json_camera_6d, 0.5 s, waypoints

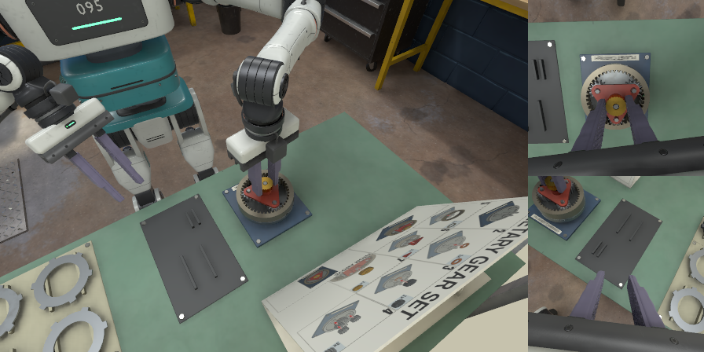R -278 22 578, 44 73 52, -55 68 -49, 40. L 3 17 618, 2 59 81, 78 -52 36, 33. Camera 591, -2 -59 -81
{"right": {"position": [-0.278, 0.022, 0.578], "rotation": [0.713, 0.074, -0.697, -0.548, 0.679, -0.488], "gripper": 0.040}, "left": {"position": [0.003, 0.017, 0.618], "rotation": [-0.628, -0.620, 0.471, 0.778, -0.516, 0.358], "gripper": 0.033}}

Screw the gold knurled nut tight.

{"right": {"position": [-0.278, 0.021, 0.578], "rotation": [0.713, 0.074, -0.697, -0.548, 0.679, -0.488], "gripper": 0.040}, "left": {"position": [0.003, 0.017, 0.618], "rotation": [0.108, -0.803, 0.586, 0.994, 0.074, -0.081], "gripper": 0.001}}
